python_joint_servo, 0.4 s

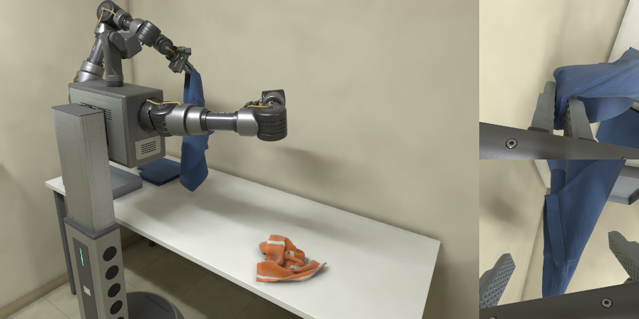R joints 112 78 -103 115 -33 42 49, 470 -286 473, 17 89 -43, -91 -3 -42, 109. L joints 154 3 -98 115 -74 5 113, 476 -2 643, 79 -8 -60, -60 -2 -80, 11. Torso joints 851. Base. Camera -748 -1157 850, 76 54 -36, 59 -81 4
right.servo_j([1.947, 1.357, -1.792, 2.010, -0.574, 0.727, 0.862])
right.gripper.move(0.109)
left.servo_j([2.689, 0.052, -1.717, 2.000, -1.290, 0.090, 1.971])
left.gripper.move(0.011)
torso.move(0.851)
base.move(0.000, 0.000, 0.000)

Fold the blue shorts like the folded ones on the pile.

left.servo_j([2.690, 0.052, -1.716, 2.000, -1.290, 0.090, 1.972])
left.gripper.move(0.006)
